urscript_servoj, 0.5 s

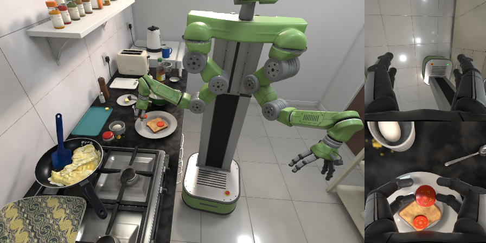R joints 88 -49 70 92 138 123 -140, 94 -523 67, 1 -26 -97, -99 -17 3, 41, tips 18 -29 130, 18 29 131, -18 29 130, -18 -28 130. L joints 41 -39 91 69 124 162 170, 379 371 151, 19 -16 -97, 7 -98 17, 126, tips 18 74 147, 18 -74 147, -18 -74 147, -18 74 147. Torso joints 668. Base. Camera 992 -84 848, -75 -14 -65, -20 98 2
servoj([1.5340, -0.8537, 1.2269, 1.6127, 2.4053, 2.1430, -2.4480]) # right
rq_move(171) # right
set_thumb([0.018, -0.029, 0.130]) # right
set_index([0.018, 0.029, 0.131]) # right
set_middle([-0.018, 0.029, 0.130]) # right
set_ring([-0.018, -0.028, 0.130]) # right
servoj([0.7076, -0.6814, 1.5902, 1.2028, 2.1595, 2.8263, 2.9631]) # left
rq_move(0) # left
set_thumb([0.018, 0.074, 0.147]) # left
set_index([0.018, -0.074, 0.147]) # left
set_middle([-0.018, -0.074, 0.147]) # left
set_ring([-0.018, 0.074, 0.147]) # left
set_torso([0.668])
set_base([0.000, 0.000, 0.0000])

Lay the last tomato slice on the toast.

servoj([1.5214, -0.9388, 1.2638, 1.6047, 2.3432, 2.2409, -2.5037]) # right
set_thumb([0.018, -0.029, 0.131]) # right
set_middle([-0.018, 0.025, 0.129]) # right
set_ring([-0.018, -0.026, 0.130]) # right
servoj([0.7080, -0.6814, 1.5911, 1.2016, 2.1596, 2.8269, 2.9623]) # left
set_base([0.000, 0.000, 0.0001])
